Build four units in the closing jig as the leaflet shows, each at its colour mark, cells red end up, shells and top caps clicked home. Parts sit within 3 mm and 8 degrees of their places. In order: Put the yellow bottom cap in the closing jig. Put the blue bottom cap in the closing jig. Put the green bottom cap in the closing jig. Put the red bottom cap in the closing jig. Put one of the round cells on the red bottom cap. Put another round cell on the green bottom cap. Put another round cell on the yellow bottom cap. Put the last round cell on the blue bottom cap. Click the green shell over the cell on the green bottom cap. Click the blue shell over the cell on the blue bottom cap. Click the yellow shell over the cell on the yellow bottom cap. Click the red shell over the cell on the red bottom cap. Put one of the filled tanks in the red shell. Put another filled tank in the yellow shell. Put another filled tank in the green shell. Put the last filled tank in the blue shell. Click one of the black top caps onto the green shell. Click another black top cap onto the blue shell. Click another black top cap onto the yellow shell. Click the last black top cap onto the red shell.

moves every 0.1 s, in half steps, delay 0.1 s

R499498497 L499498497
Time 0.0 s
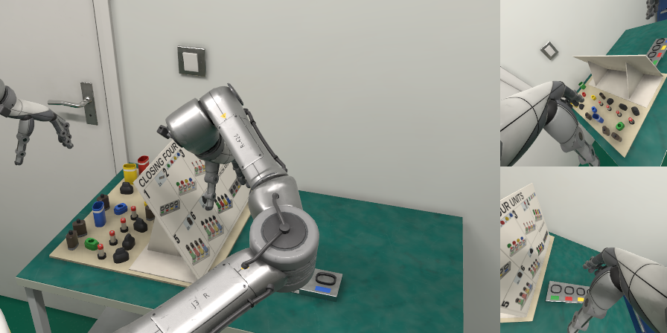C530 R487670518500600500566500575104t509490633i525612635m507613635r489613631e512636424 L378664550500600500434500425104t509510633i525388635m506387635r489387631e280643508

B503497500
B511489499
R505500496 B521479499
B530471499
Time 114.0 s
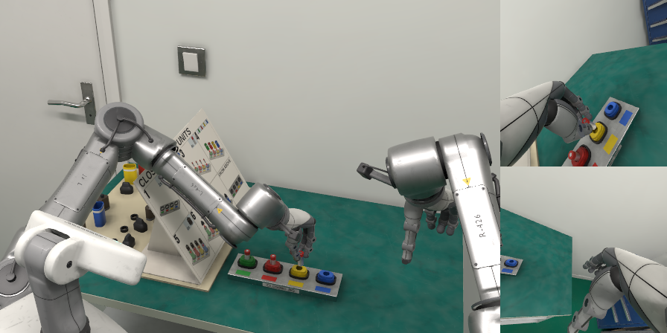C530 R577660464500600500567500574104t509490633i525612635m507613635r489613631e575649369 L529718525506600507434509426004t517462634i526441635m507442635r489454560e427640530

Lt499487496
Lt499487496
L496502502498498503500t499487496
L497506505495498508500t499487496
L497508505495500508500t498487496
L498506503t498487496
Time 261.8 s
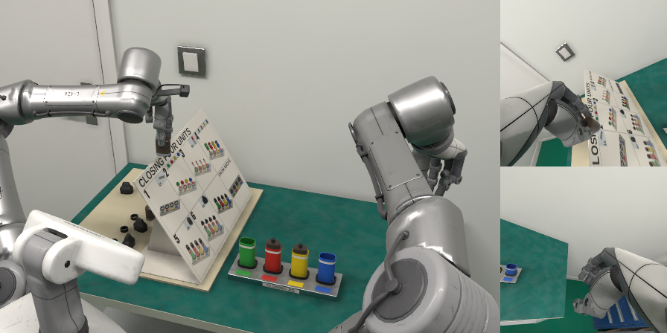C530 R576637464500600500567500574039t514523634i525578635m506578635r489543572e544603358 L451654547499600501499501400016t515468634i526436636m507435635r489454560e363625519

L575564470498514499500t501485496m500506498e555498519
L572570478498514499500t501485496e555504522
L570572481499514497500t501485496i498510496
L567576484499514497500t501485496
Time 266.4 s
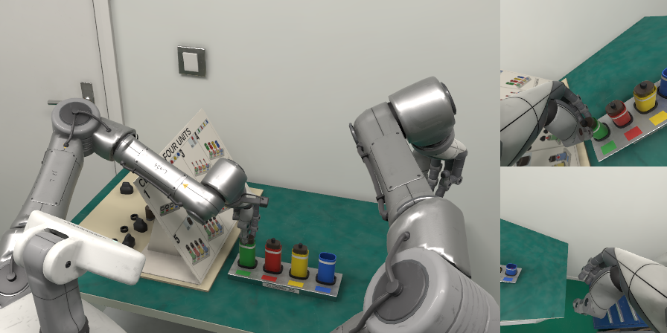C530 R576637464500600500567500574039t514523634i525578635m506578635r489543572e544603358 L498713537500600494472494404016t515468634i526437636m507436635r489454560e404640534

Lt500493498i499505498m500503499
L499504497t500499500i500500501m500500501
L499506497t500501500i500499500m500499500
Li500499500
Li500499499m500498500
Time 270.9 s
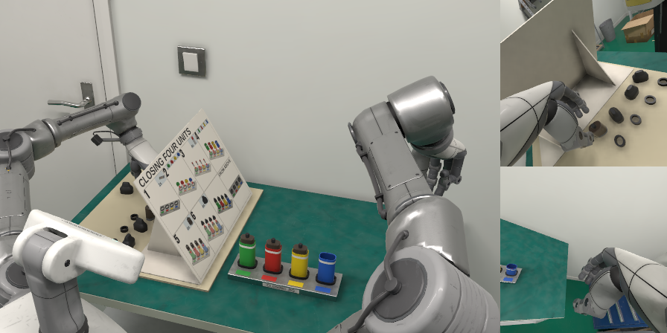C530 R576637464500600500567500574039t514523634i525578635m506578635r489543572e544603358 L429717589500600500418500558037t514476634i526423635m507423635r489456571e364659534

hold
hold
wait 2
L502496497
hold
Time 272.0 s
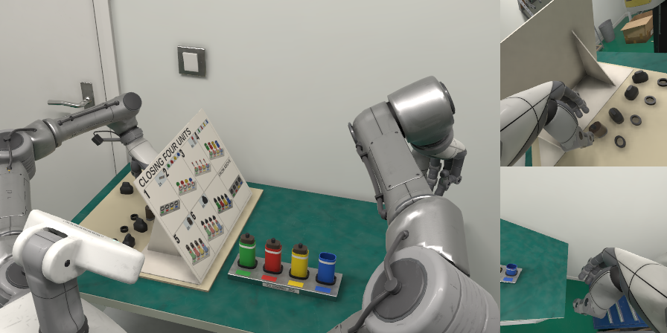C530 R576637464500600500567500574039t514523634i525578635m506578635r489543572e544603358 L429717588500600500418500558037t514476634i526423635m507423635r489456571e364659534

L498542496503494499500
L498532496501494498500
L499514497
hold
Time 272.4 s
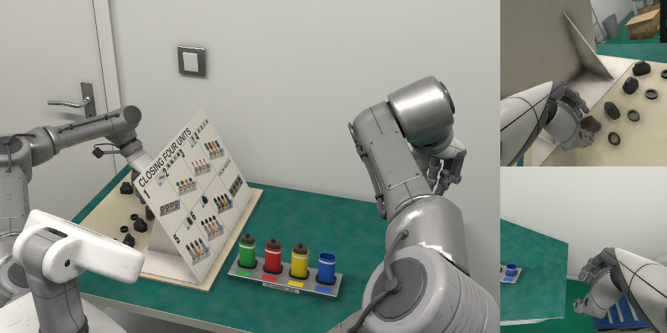C530 R576637465500600500567500574039t514523634i525578635m506578635r489543572e544603358 L429726588500600500416500554037t514476634i526423635m507423635r489456571e362662534

hold
L501498496
hold
L499498497t500499500i500502500m500501500
L499500497t501496500i500505500m500505500
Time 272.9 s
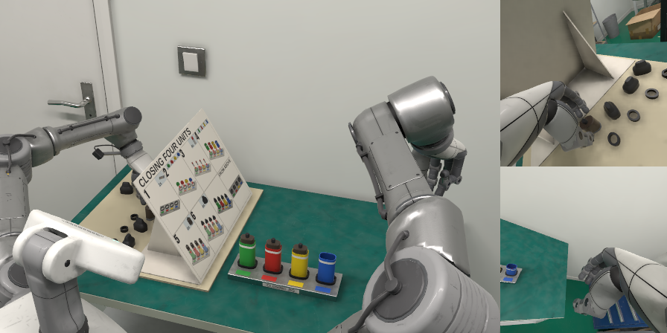C530 R576637464500600500567500574039t514523634i525578635m506578635r489543572e544603358 L429726588500600500416500554037t514476634i526423635m507423635r489456571e362662534

L499502497500502500500i500505500e511496502
Lt501497500i500505500m500505500e511496502
Lt500497500i500505500m500505500
Li500505500m500505500
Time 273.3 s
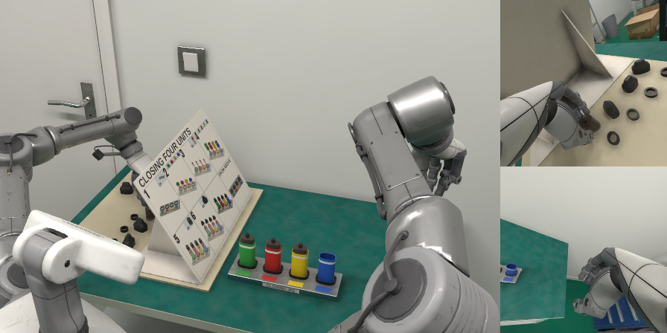C530 R576637464500600500567500574039t514523634i525578635m506578635r489543572e544603358 L429727588500600500416500554028t515472634i526428636m507428635r489456571e363661534

Lt500497500i500505500m500505500
Lt500497500i500506500m500505500
Lt501497500i500506500m500505500
Lt500501500i500501500m500505500
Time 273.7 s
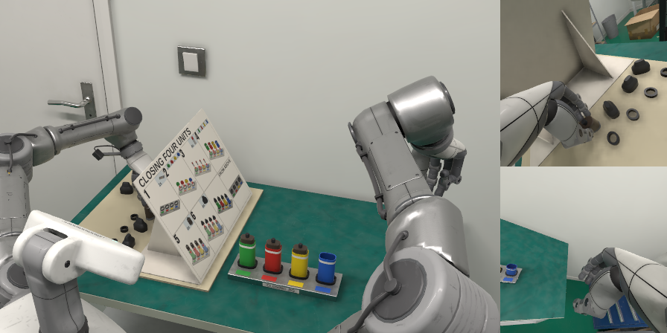C530 R576637464500600500567500574039t514523634i525578635m506578635r489543572e544603358 L429727588500600500416500554020t515470634i526434636m507434635r489456571e363661534

Lt500495499i499502499m500501499
Lt501489497i499504498m500502498r500500497
Lt502484496i499507498m500504497
Lt501486496m500506497r500500497
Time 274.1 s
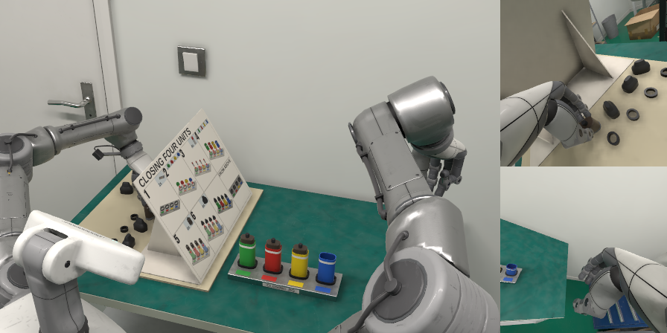C530 R576637464500600500567500574039t514523634i525578635m506578635r489543572e544603358 L429727588500600500416500554018t515469634i526435636m507435635r489456571e363661534

Lt501487497i498508498r500500497
L499498497t501487497i498508497m499507497r500500497
Lt501487497r500500497
Lt501487497r500499497
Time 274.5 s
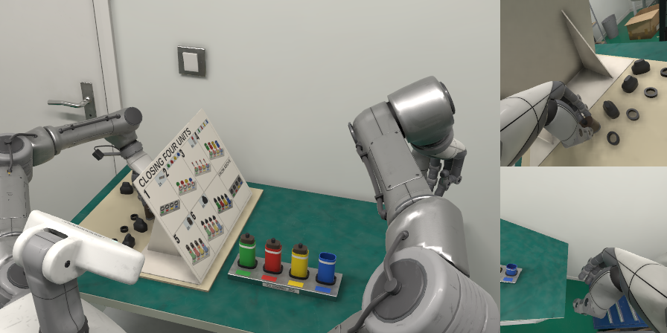C530 R576637464500600500567500574039t514523634i525578635m506578635r489543572e544603358 L429727588500600500416500554016t516468634i525436636m507435635r489456566e363662534

Lt501486497m500506498r500499497
L501484496t501486497r500499497
L499460494t501486496
L495434492502498501500t501486496r500499498
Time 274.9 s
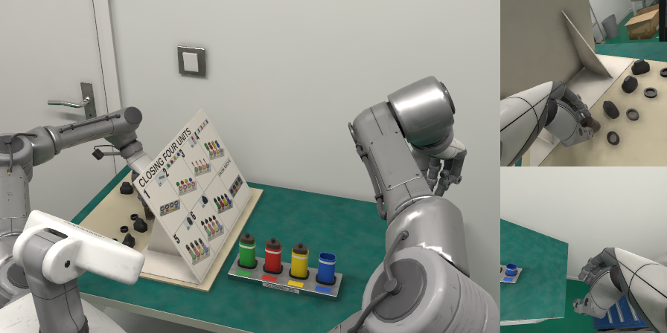C530 R576637465500600500567500574039t514523634i525578635m506578635r489543572e544603358 L429726588500600500416500554016t515468634i525436635m507436635r489455562e363661534

L494416487502496501500t501486496
L492402483500490500500t501487496r500498499
L487396480498484499500t500487496
L488394478498480499500t500487496e475466476
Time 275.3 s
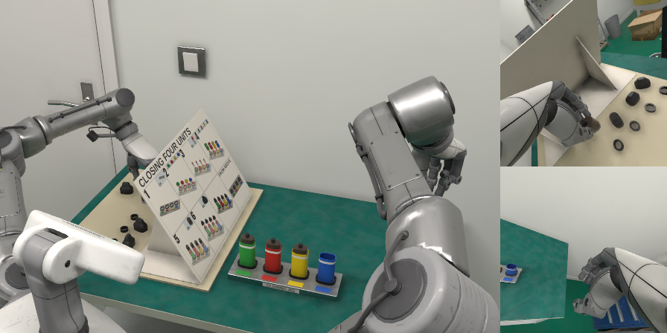C530 R576637464500600500567500574039t514523634i525578635m506578635r489543572e544603358 L427709586500600501414499551016t516468634i525436636m507435635r489454560e359656531

L489394476500476500500t500487496e476462475
L492396476500476500500t500487496
L495396475500474500500t500487496
L502398475500472500500t500487496
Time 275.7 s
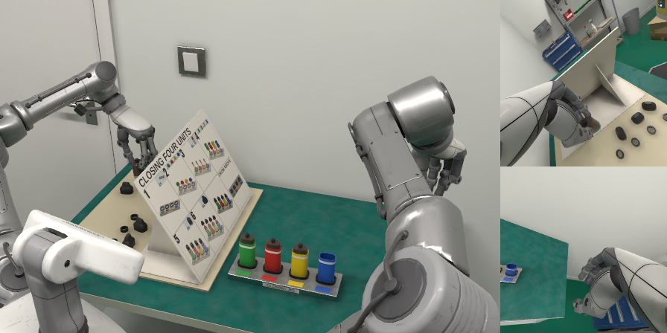C530 R576637464500600500567500574039t514523634i525578635m506578635r489543572e544603358 L425686582500600501407500536016t516468634i525436635m507436635r489453560e352648525

L509398472498472499500t500486496
L519400467498472499500t500486497
L536406464500470500500t500487497
L557422463500468500500t500487496
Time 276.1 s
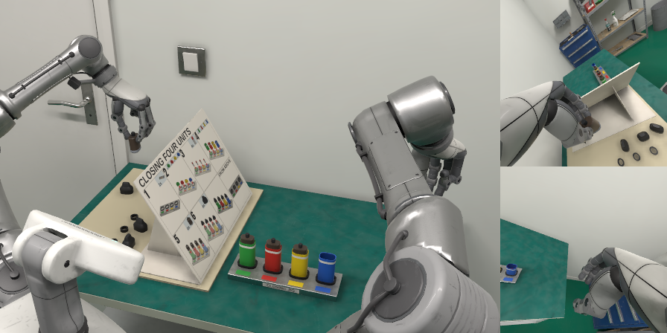C530 R576637464500600500567500574039t514523634i525578635m506578635r489543572e544603358 L427664576500600500401500515016t516468634i525436635m507436635r489453560e349644522

L577446462500466500500t500486496e526476505
L591474463500466500500t500486496e527480506
L596494462501468498500t500487496e531486511
L597510465501468498500t500487496e535488513
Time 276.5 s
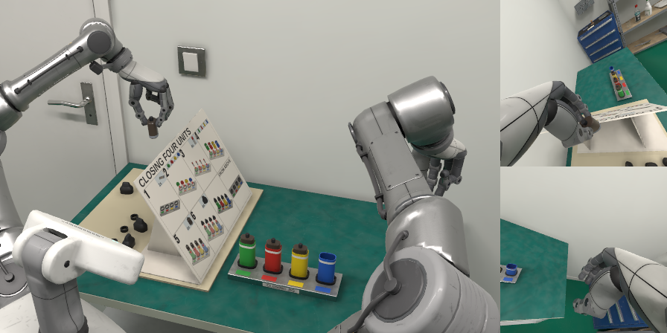C530 R576637464500600500567500574039t514523634i525578635m506578635r489543572e544603358 L442652569500600500401500489016t516468634i525436635m507436635r489453560e354639522

L597520465501466498500t500487496
L597526465501466498500t500487497
L595530464501466498500t500487497
L593534463501466498500t500487497
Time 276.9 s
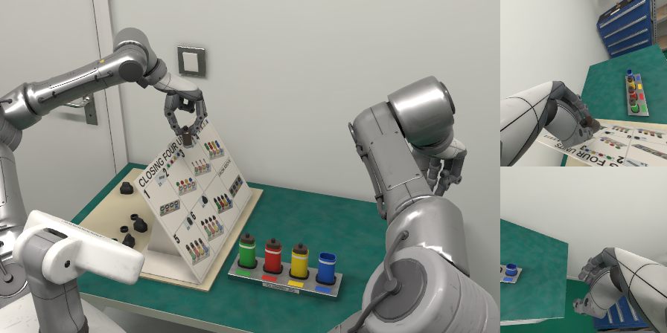C530 R576637464500600500567500574039t514523634i525578635m506578635r489543572e544603358 L464655562500600500407500464016t516468634i525436635m507436635r489453560e363637525

L595536459501466498500t500486496
L595536457501466498500t500486496e576484516
L590536456501468498500t500486496i499507498e583482511
L588536457503468499500t499486496
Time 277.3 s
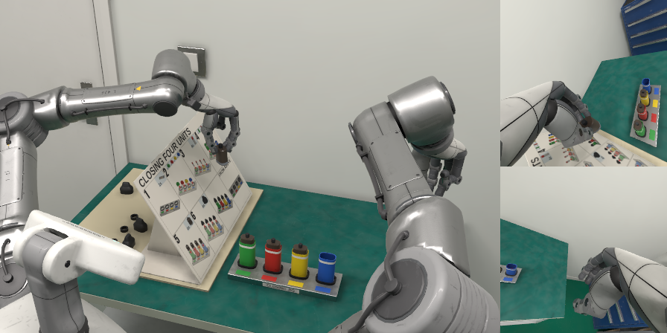C530 R576637464500600500567500574039t514523634i525578635m506578635r489543572e544603358 L485663553500600500419501441016t515468634i525436635m507436635r489453560e377634529

L586538456503468499500t499486496
L587538454501470498500t499487496
L587536451501470498500t499487496e608492496
L585536453501470498500t499487496e610492488
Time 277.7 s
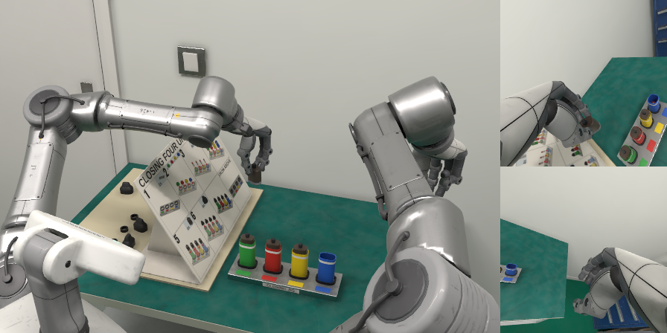C530 R576637464500600500567500574039t514523634i525578635m506578635r489543572e544603358 L504671544500600501436501424016t516468634i526435636m507436635r489453560e398631530

L585538450501472498500t499487496e615498481
L583540449500474500500t499487496e615504477
L583540449501476498500t499487496e614510471
L579544451503478499500t499487496e610516467
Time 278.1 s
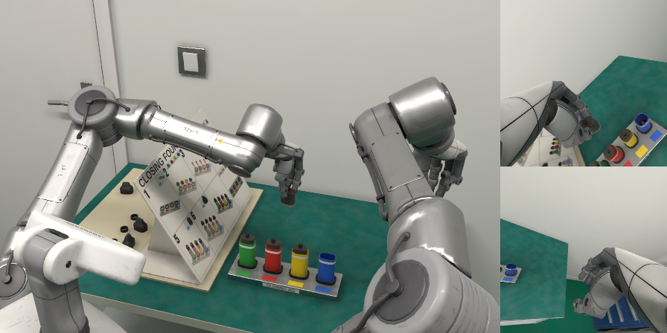C530 R576637464500600500567500574039t514523634i525578635m506578635r489543572e544603358 L523680533500600501454501411016t516468634i526436636m507436635r489453560e422630526

L575548454503480499500t499487496e605522463
L565554459501484498500t499487496e590528468
L550566468501490498500t499487497
L529564481t499487497
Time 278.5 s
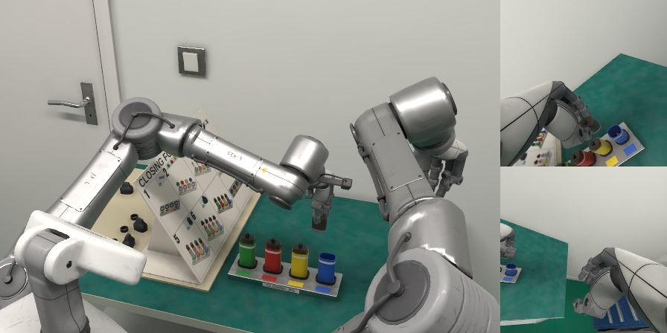C530 R577637464500600500567500574039t514523634i525578635m506578635r489543572e544603358 L540691523500600502468502405016t516468633i526436636m507436635r489453560e444634518

L510550492t499487497
L498534499t499487496
L496518499t499487496
L497506498t499487496
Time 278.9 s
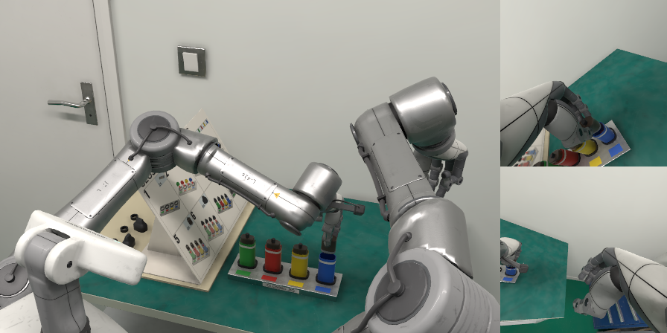C530 R576637464500600500567500574039t514523634i525578635m506578635r489543572e544603358 L545703521500600503470503405016t516468634i526436636m507436635r489453560e450640518

L498502499t499487496
Lt499487496
Lt499487496
Lt499487497
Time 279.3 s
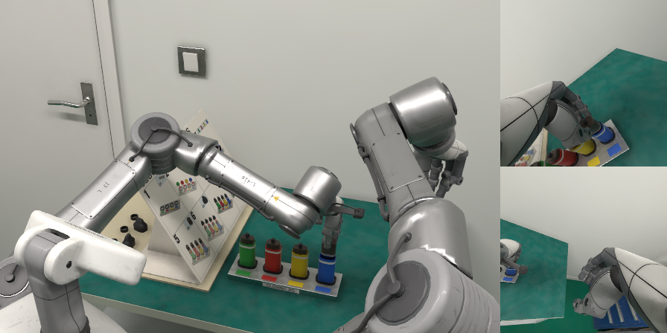C530 R577637464500600500567500574039t514523634i525578635m506578635r489543572e544603358 L545704520500600503469503405016t516468634i526436636m507436635r489453560e450641518

Lt499487497
Lt499487497
Lt499487496
Lt498487496
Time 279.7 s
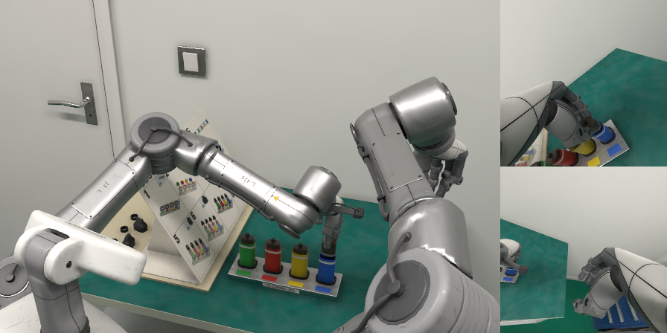C530 R577637464500600500567500574039t514523634i525578635m506578635r489543572e544603358 L545704520500600503469503405016t515468634i526436636m507436635r489453560e450641518

L494498501t498487496
Lt498487496
Lt498487496
Lt498487496
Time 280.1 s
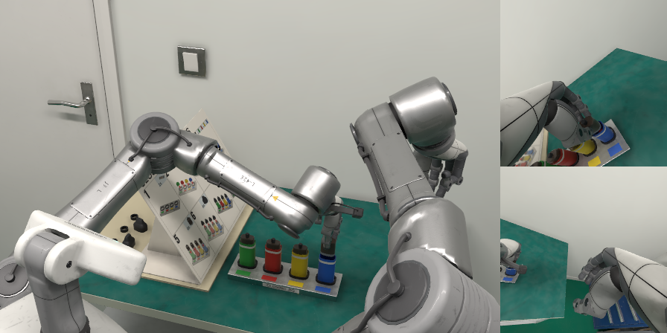C530 R577637464500600500567500574039t514523634i525578635m506578635r489543572e544603358 L544704521500600503469503405016t516468634i526436636m507436635r489453560e449641518

L497498501t498487497
L497498501497498501500t498487497
L498500506490498501500t498487497
L498506511486498500500t498487496
L497514508490498501500t498487496
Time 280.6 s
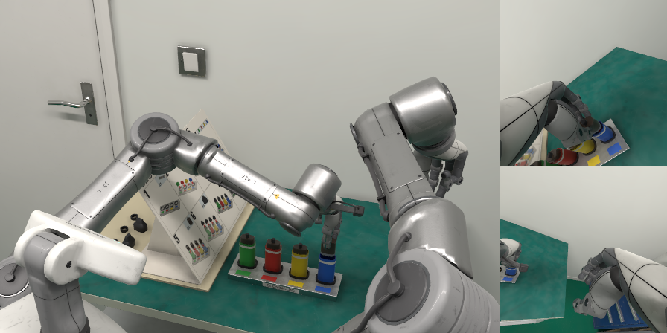C530 R577637464500600500567500574039t514523634i525578635m506578635r489543572e544603358 L545704521500600499470499405016t515468634i526436636m507436635r489453560e449642519

L499518502496498499500t498487496
L498520499t498487496
L496522499t498487496e503510502
L496522499t498487496
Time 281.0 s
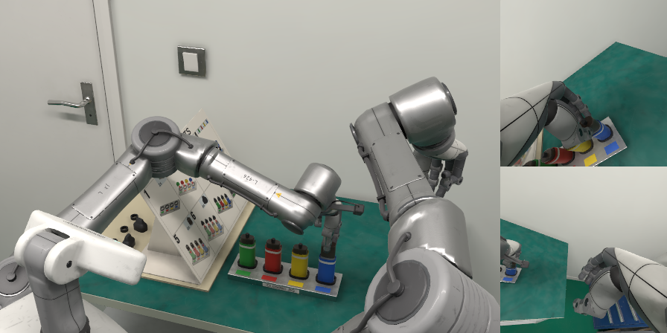C530 R577637464500600500567500574039t514523634i525578635m506578635r489543572e544603358 L545708522500600494472494404016t516468634i526436636m507436635r489453560e449644520

L497518501t498487496
L498514499t498487497
L498508499t498487497
L496504499t498487497
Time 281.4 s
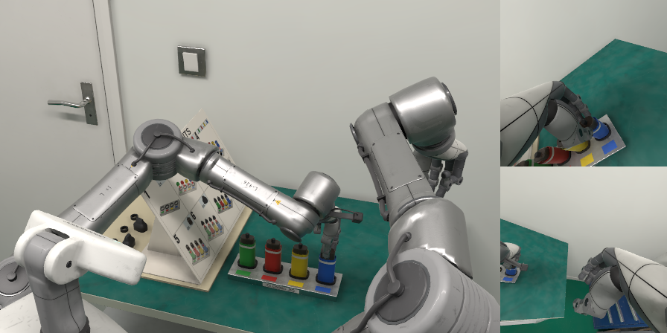C530 R577637464500600500567500574039t514523634i525578635m506578635r489543572e544603358 L545713522500600494472495404016t516468634i526436636m507436635r489453560e450646520

L496502499t498487496
Lt498487496
Lt498487496
Lt498487496
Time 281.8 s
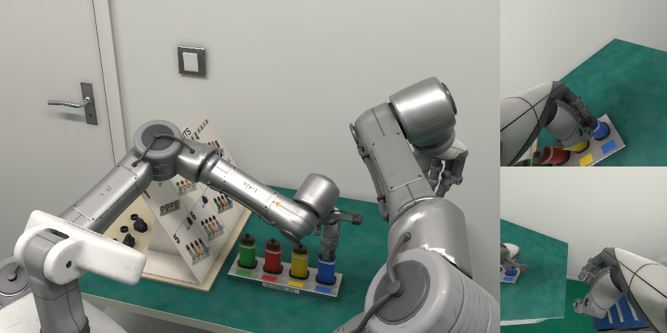C530 R576637464500600500567500574039t514523634i525578635m506578635r489543572e544603358 L545713522500600495471495404016t515468634i526436636m507436635r489453560e450646520

Lt498487496
Lt498490497i499505498m500504498
L497502501t499497499i500502499m500502499
L497506501t500501500i500499500m500499500
hold
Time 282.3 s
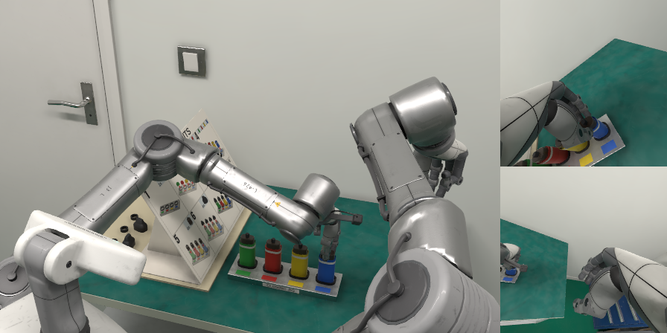C530 R577637464500600500567500574039t514523634i525578635m506578635r489543572e544603358 L545713522500600495471495404017t515469634i526436635m507436635r489453560e450647520

L497504498i500498500m500498501
Lt500500499m500498501
L494500501t500502500i500497500m500495501
L480488506t499506500i500492500m500488501r500501503
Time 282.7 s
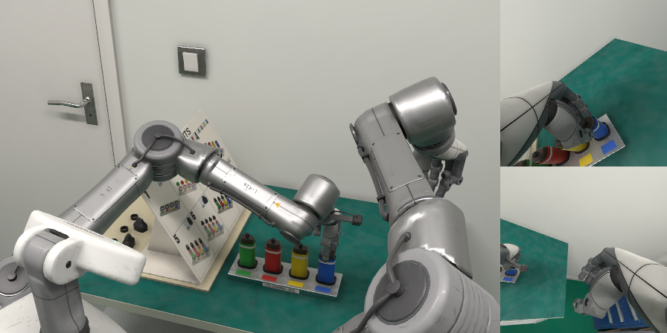C530 R576637464500600500567500574039t514523634i525578635m506578635r489543572e544603358 L545714522500600495471495404020t515471634i526434635m507435634r489453560e450647520

L462470514t498509500i500488500m500483501r500503507
L444452521t499508500i500489500r500503507
L430440526t499504500m500495500r500502507e435462520
L423434531500502500500t500500501
